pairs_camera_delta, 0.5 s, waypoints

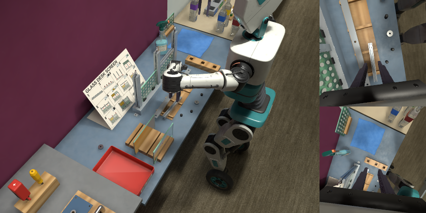R 275 -590 1773, 1 64 77, 97 19 -17, 39. L 88 -53 1718, 1 64 77, 82 43 -37, 40. Base. Camera 2108, -1 -64 -77

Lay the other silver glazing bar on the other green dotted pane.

R: position x=+0 y=+0 z=+1 | L: position x=+0 y=+44 z=+52 rotation rx=-0.2 ry=-0.2 rz=+0.7
